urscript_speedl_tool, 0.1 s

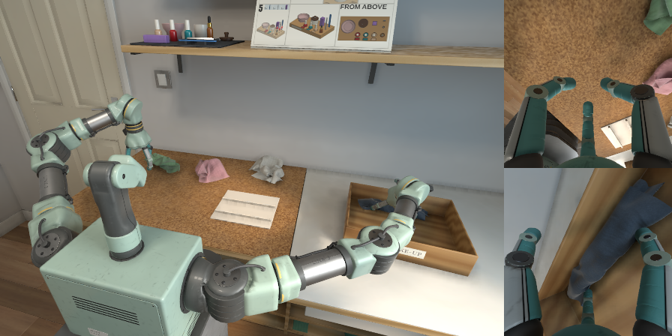R 551 616 877, 26 66 70, -23 75 -62, 142, tips 0 -82 147, 71 41 147, -71 41 146. L -424 516 982, 3 100 8, 22 -9 97, 44, tips 0 30 146, 26 -15 147, -26 -15 147. Base. Camera 666, 0 47 88, 100 -1 0

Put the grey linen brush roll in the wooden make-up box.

speedl(in_tool([0.000, -0.006, 0.008, 0.00, 0.00, 0.00]), a=5) # right
rq_move(0) # right
set_thumb([0.000, 0.000, 0.000]) # right
set_index([0.000, 0.000, 0.000]) # right
set_middle([0.000, 0.000, 0.000]) # right
speedl(in_tool([0.000, 0.000, 0.000, 0.00, 0.00, 0.00]), a=5) # left
rq_move(176) # left
set_thumb([0.000, 0.000, 0.000]) # left
set_index([0.000, 0.000, 0.000]) # left
set_middle([0.000, 0.000, 0.000]) # left
set_base([0.000, 0.000, 0.00])
